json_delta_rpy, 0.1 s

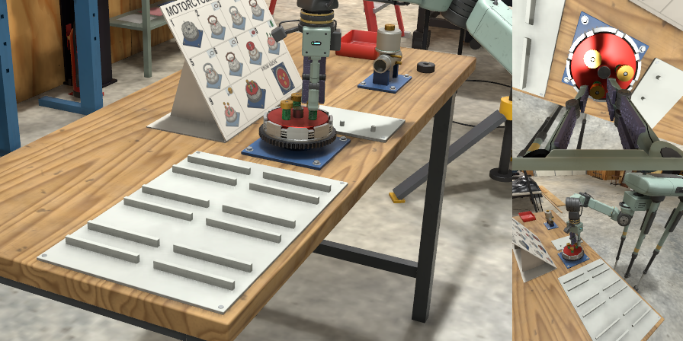R 647 209 105, 0 0 -100, 72 -70 0, 30. Base. Camera -447 1326 626, 69 -61 -40, -66 -75 2

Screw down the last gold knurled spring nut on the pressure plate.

{"arm": {"position": {"x": -0.2, "y": -0.3, "z": 0.1}, "rotation": {"roll": 0.0, "pitch": 0.0, "yaw": 11.8}}}
